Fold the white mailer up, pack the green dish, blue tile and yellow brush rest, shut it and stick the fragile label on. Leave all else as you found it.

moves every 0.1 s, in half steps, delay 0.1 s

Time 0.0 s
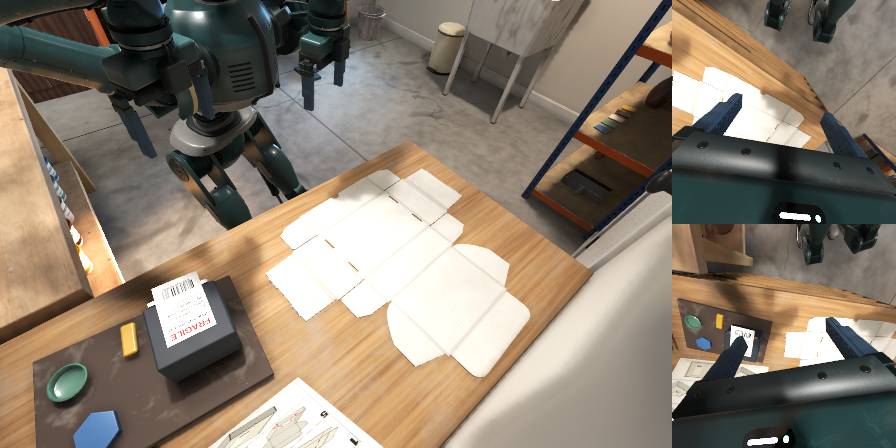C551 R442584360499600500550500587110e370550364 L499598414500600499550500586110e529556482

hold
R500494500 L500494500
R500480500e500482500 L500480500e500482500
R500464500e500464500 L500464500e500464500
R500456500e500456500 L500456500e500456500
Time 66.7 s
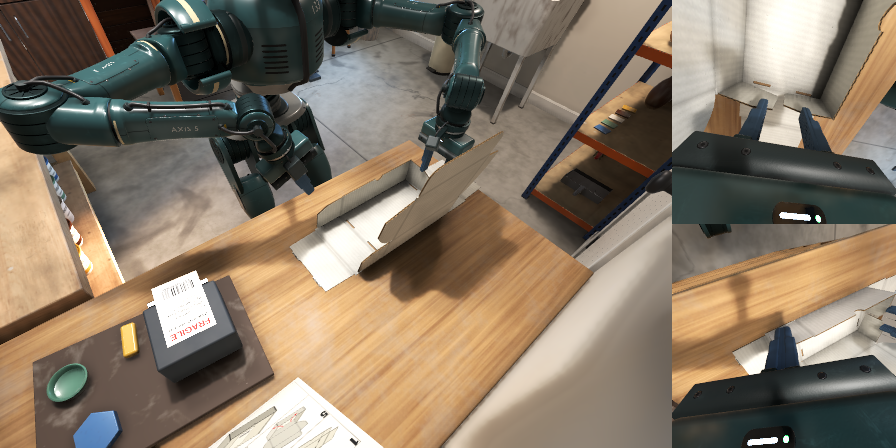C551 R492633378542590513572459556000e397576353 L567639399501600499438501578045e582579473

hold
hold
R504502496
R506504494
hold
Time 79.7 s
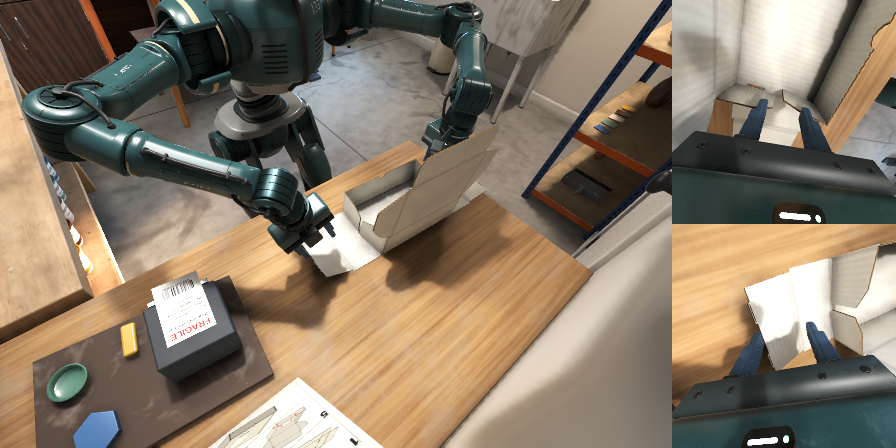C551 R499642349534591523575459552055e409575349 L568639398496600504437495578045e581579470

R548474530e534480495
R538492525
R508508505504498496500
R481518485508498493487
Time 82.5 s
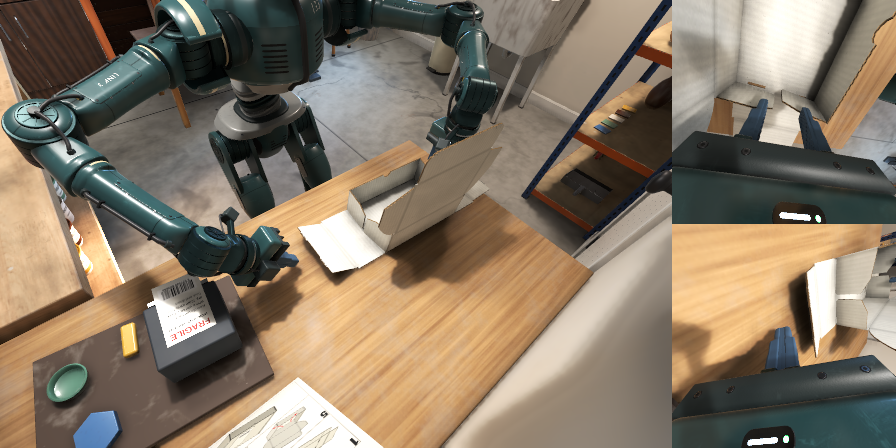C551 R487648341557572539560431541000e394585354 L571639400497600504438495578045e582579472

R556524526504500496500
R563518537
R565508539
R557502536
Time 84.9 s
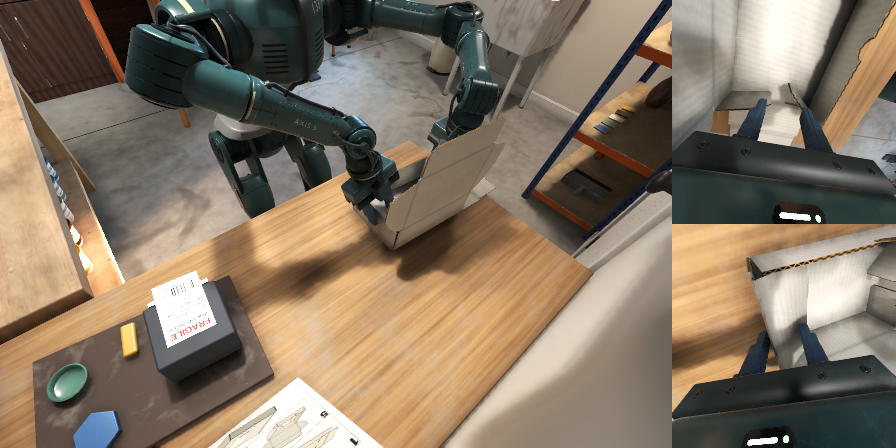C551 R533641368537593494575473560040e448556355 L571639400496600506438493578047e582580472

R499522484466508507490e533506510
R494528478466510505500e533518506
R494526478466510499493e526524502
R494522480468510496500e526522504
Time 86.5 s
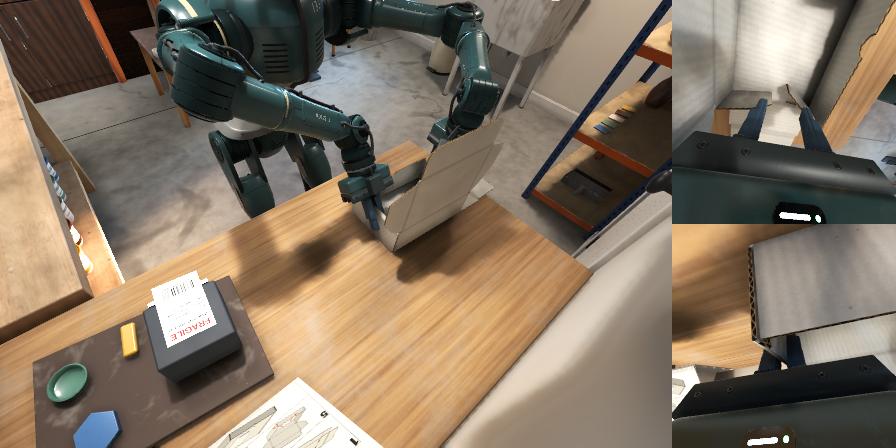C551 R531646363535579450582500557009e459562357 L571639400495600505438493578046e582580471

hold
hold
hold
R493512486500500498506
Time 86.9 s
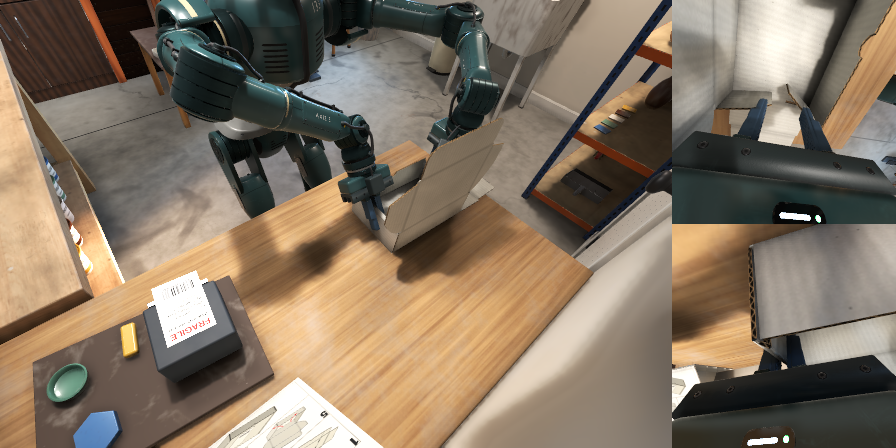C551 R531646363535579450582500557009e459562357 L571639400495600505438493578046e582580471

R493514486
R495522486
R497532488500500502506
R497540492 L504526504
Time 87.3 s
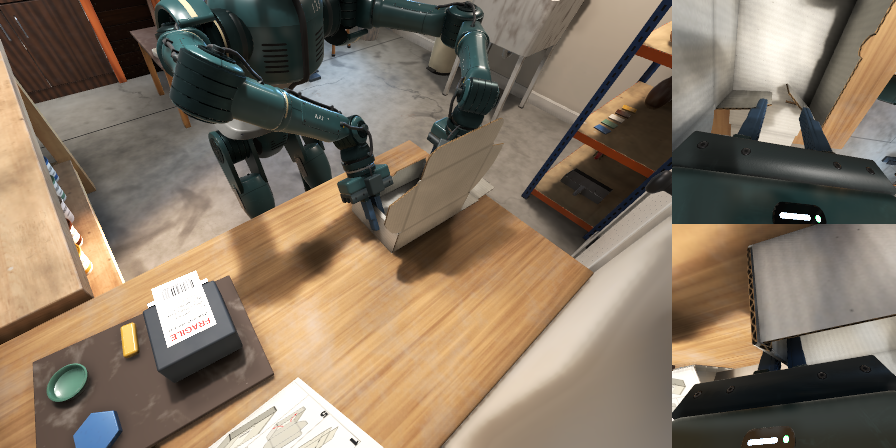C551 R531646363536578449582499557010e459563357 L571639400495600504438494578046e582580471

R500544494
R502546498
R504552498
R504550498
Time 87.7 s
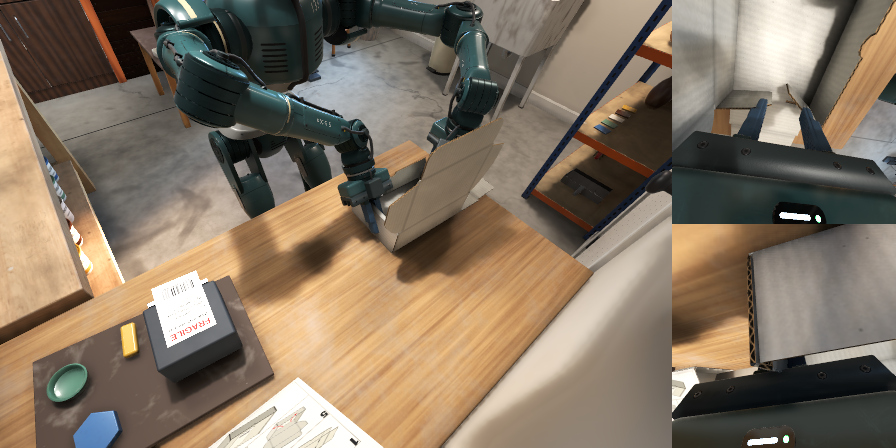C551 R531649362535579450582500557009e460565357 L571639400496600504438494578046e582580471

L504524502
L506508504
L508492505500504500504
L521482512498516500500
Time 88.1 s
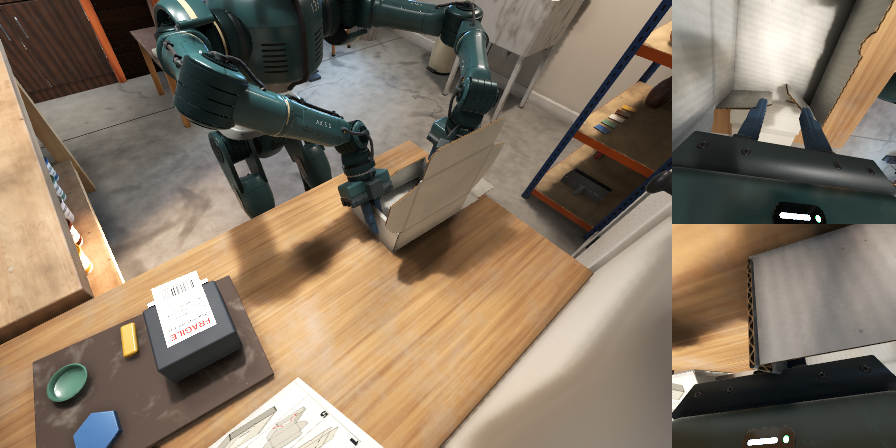C551 R531649363535580451582499557009e460565357 L571639401496600505438494578047e582579472

L533480518498530500504
L538488523500534500500
L540494525500534500503
L540496523498536500500
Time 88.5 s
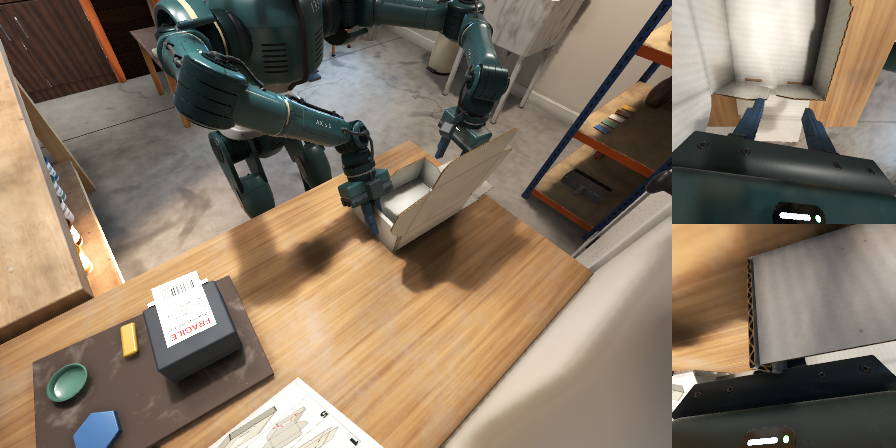C551 R531649363535580451582499557009e460565357 L577635406497600505456495590056e584578477

R506542496 L538498521498536500503
R506536496 L534502520498536500500
R506528496 L533504518498536500500
R506520496 L531504514498534502500
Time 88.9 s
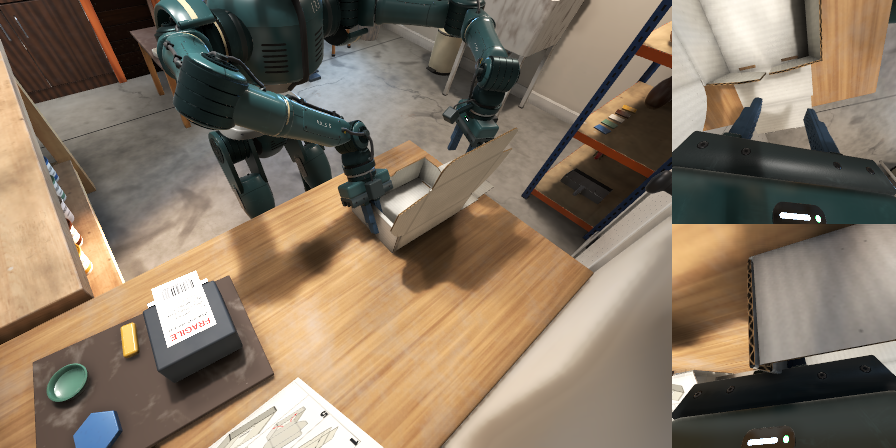C551 R531649363535580451582499557009e460565357 L585634411499600503483497599059e586578484

R506514496 L527506512498534502503
R504512496 L525508510498536500500
R504512494496502496500e508504503 L523508508496536500500
L520510504496534500500
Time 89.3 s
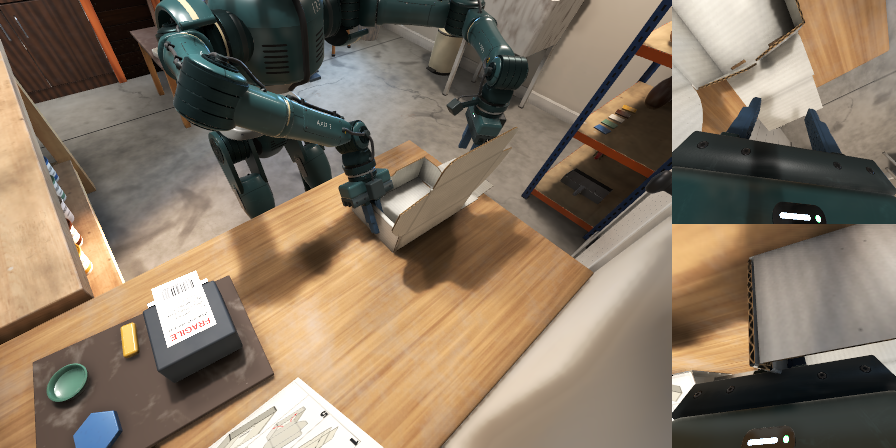C551 R532649363535581452582499558009e460565356 L591635414499600502511498599062e587579488

L518512505496534500503
L516512503496536502500
L516512503498536502500
L518512503498534500500
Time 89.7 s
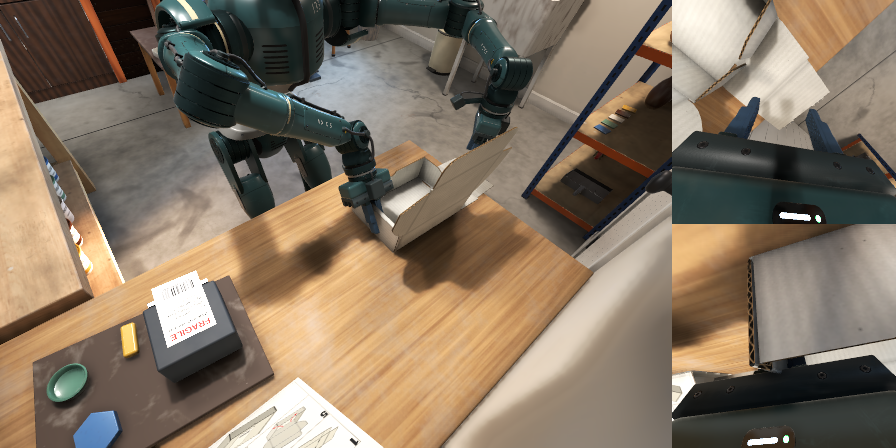C551 R532649363535581452582499558009e460564357 L594636415497600500537501593065e587580490

L518512505496534500500e501500512
L516512505496534502500e501500512
L516512503496534502503
L516512503496536500500
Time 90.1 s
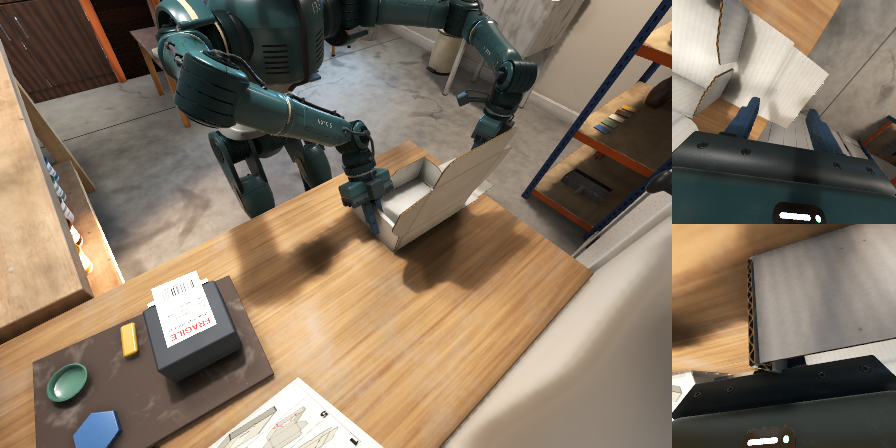C551 R532649363535581452582499558009e460564357 L598639417496600498560504580065e588581492

L518512503496536500505
L516512503496532500500
R502512494 L514512503496528500500
L510508501498516500500
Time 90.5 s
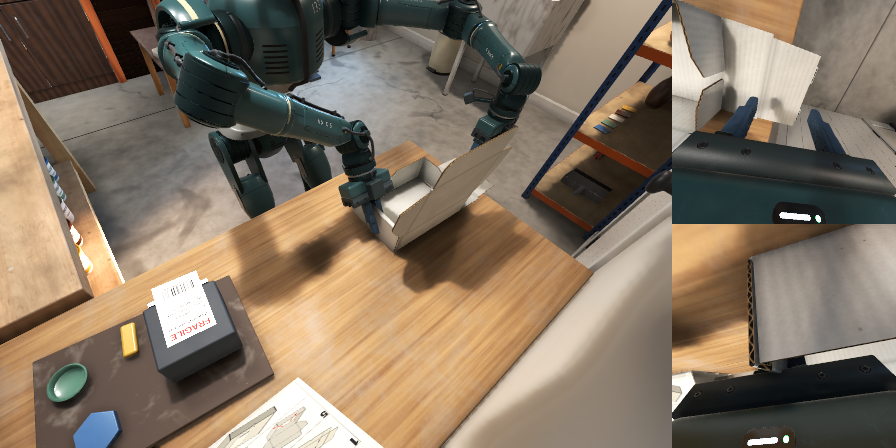C551 R532649363535581452582499558009e460564357 L601641418495600496579506561070e588582493

hold
hold
R489512485496500496490 L480502498500498500500
R474512474496498496500e466518480 L456502495500494500500
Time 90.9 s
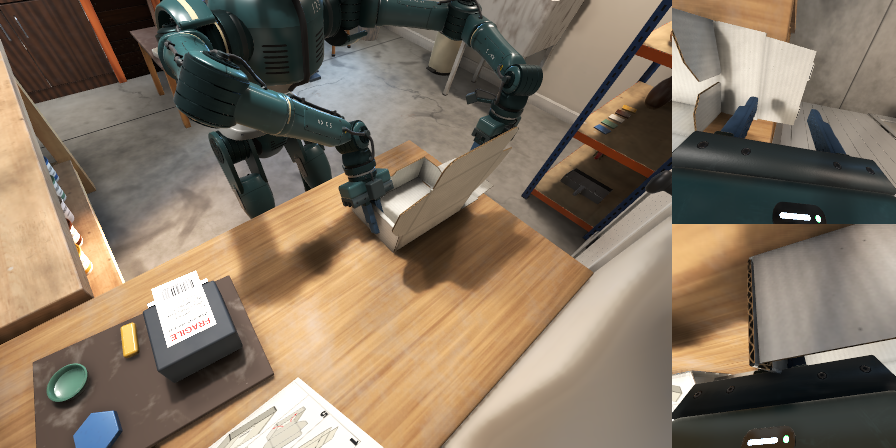C551 R532649363535581452581499558009e460564357 L601641418495600496581507558070e588583493

R461512467494494498500e448526472 L429500493502488500500
R455512465494492498500e442522474 L413500491502486502500
R455510465496492498500e434522475 L423502492500488502500
R455510465496492500500e432528477 L445502494500492500500
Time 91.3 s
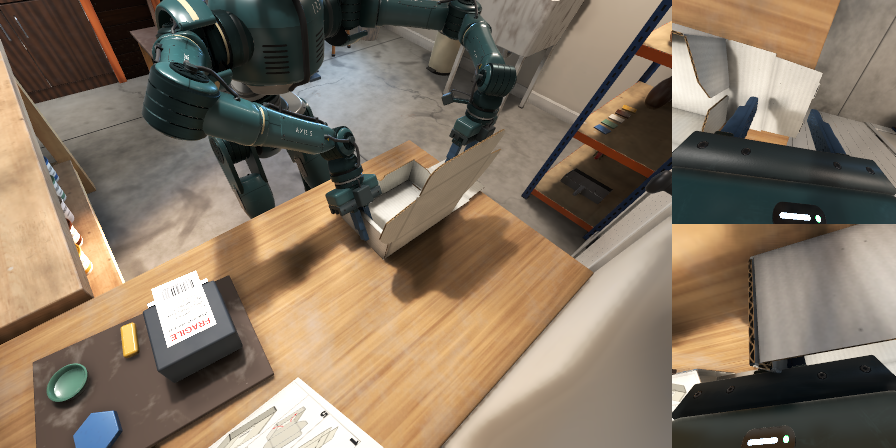C551 R524649357537580453579498561009e450567352 L585641416495600495576507564070e588583494

R459510467494494498500 L472502496
R466510473496494498500e447520488 L492500499
R478510480e465520493
hold
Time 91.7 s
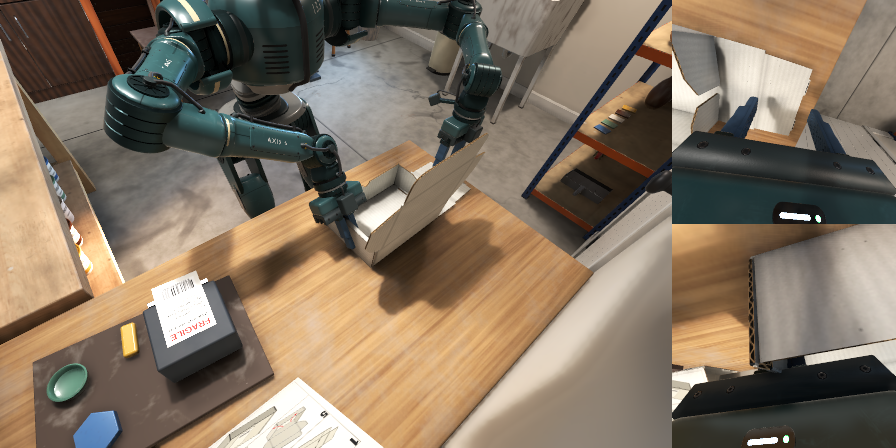C551 R517649352539580455577498564009e437570349 L580641416495600495575507566070e588582493

R496510494
hold
L502504498
L506520496
L509538491500502500500
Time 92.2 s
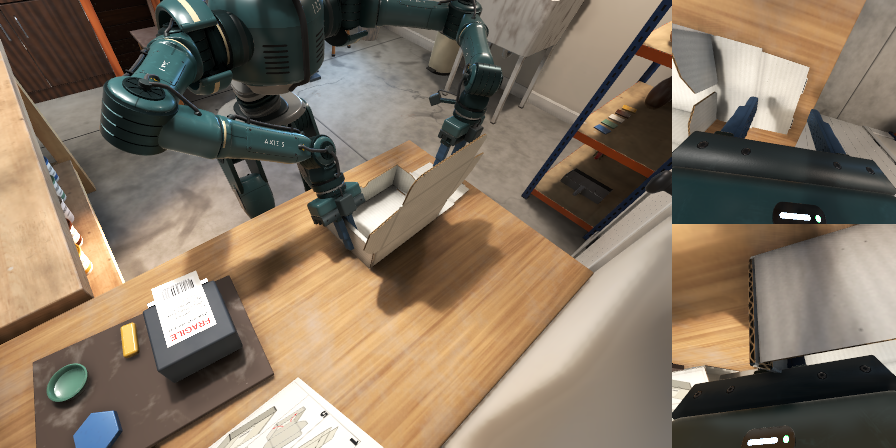C551 R517649352539580455577499564009e436570348 L580642415495600495575507566070e588583493

L513548489500504500500
L513550489500504500500
L507542491
L500530496
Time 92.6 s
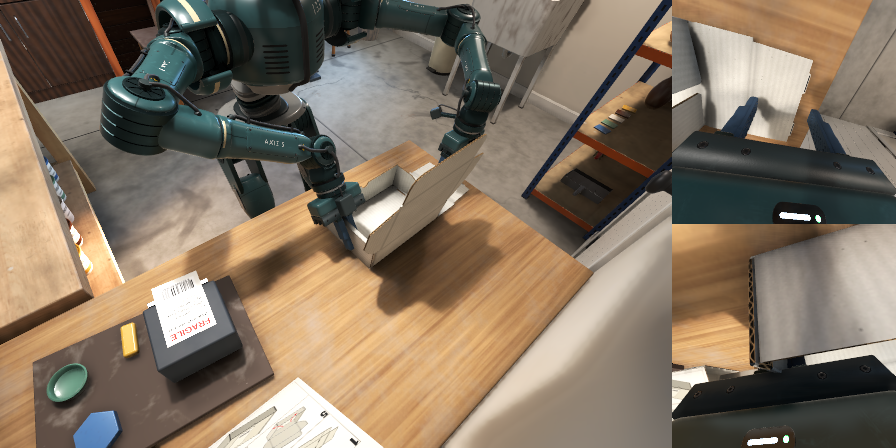C551 R517649352539580455577499564009e436570348 L583651414495600495576507564070e587587491

L491516491
L483506485
L476504480
L474504480
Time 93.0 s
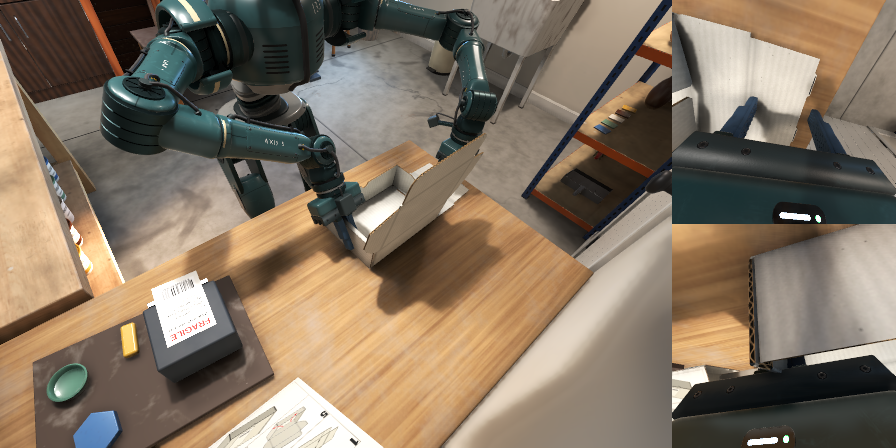C551 R517649352539580455576499564009e436571348 L582655412496600496576506564071e587588489

L483504485
hold
hold
L491500493
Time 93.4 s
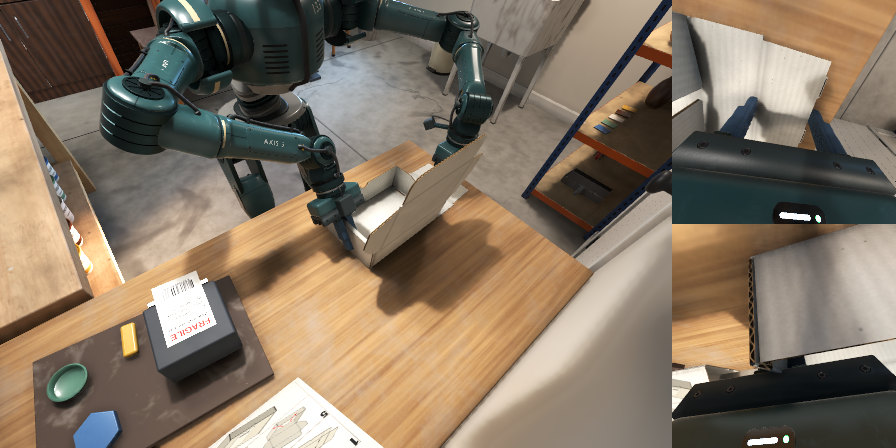C551 R516649351539580455577499564009e436570348 L580655410497600496576505565072e587588486

L489496493496502504500
L489488493493502511500
L491480493487500515497
L493476492483494519500
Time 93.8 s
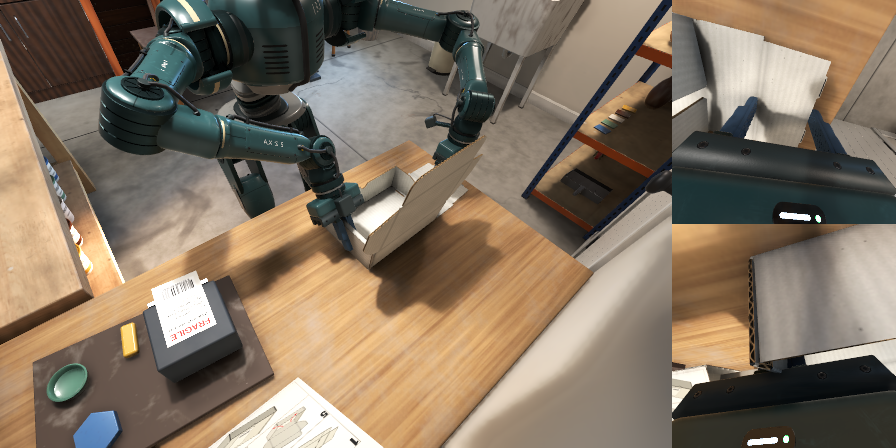C551 R516649351539580455577499564009e435570348 L579653410493600494576510564072e587588487

L493474490480488524497
L495474488478484524500e505498538
L493474488478480522495e503504542
L493472486478480522500e501510540
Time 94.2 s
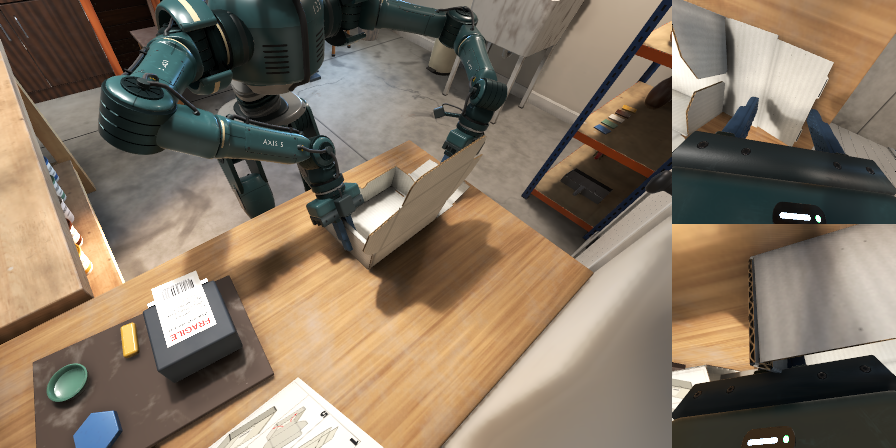C551 R516649351539580455577499564009e435570348 L580648410480596479567529569066e588589495

L487472485479482520485e501506534
L478464480487488511500e501496512
L464458473494498504488e501488486
R502510500496500496500 L460468469
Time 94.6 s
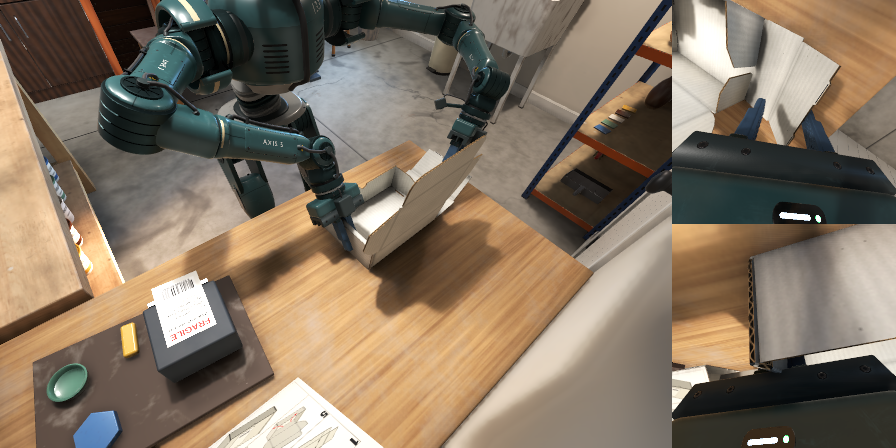C551 R516649351539580455576499565009e435570348 L577641406474590465556543571047e588589501

L464484475500502502500
L492498495498500504500
L521504516494494506487
L549510538489488509500
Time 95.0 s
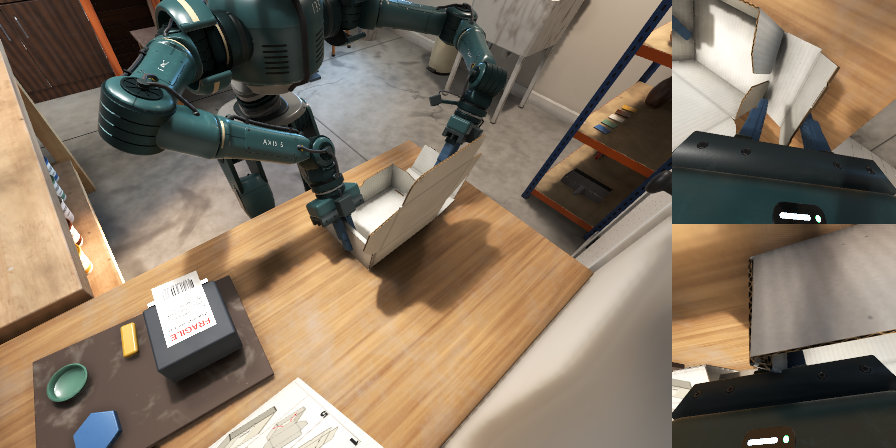C551 R516649351539580455576499565009e435570348 L573638404472589465555545571040e588588497

L564514553485486511465
L565524559479484514500
L557534558477486516500
L541536541479492514500
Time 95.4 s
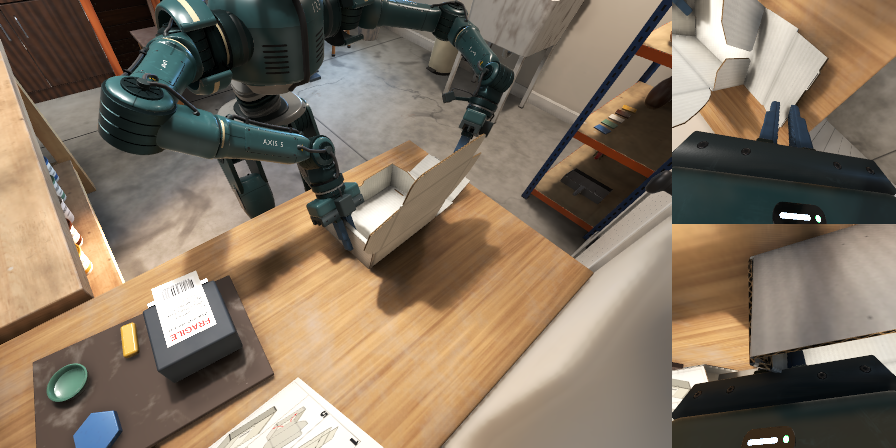C551 R516649351539580455576500565009e435570348 L586642416470581450543559569009e587591514

L526532520483496511500
L511520507490498507500
L504506502496500500500
hold
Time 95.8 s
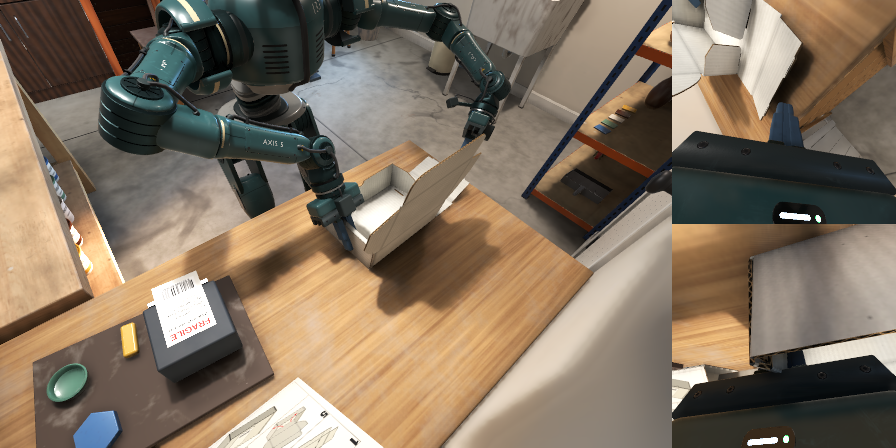C551 R516649351539580455576500565009e435570348 L591648420466573441536568563000e585595523

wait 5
L500500500
hold
hold
hold
L492518499498498502500
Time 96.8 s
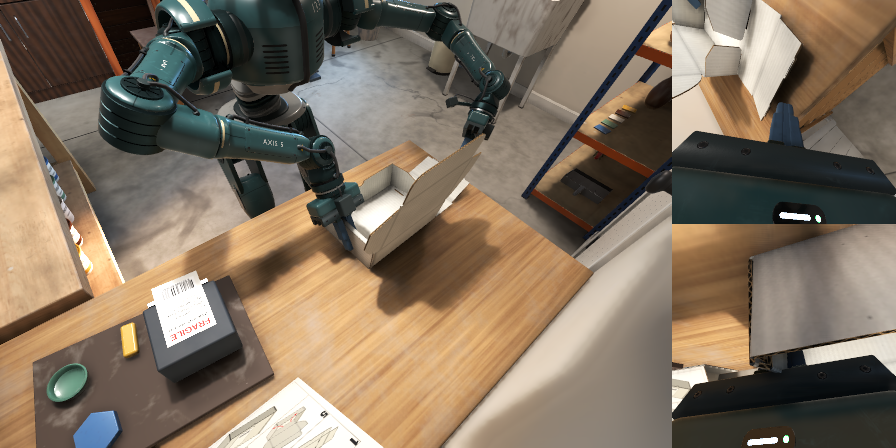C551 R516649351539580455576500565009e435570348 L591647420466573441537568563000e584595523

L481532493496498504500
L460528475496498504500e501508490
L442514454e506504473
L440506450
